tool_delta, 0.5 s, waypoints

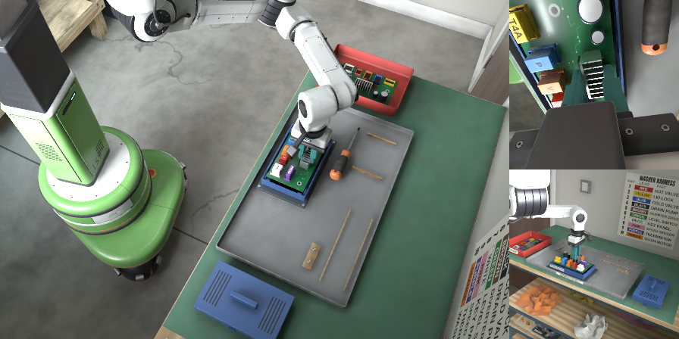R 140 1111 700, 0 100 0, 89 0 -45, 24. Base. Camera 1187, -1 86 51, 100 1 0

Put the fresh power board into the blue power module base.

R500500513500501500476 B500500500
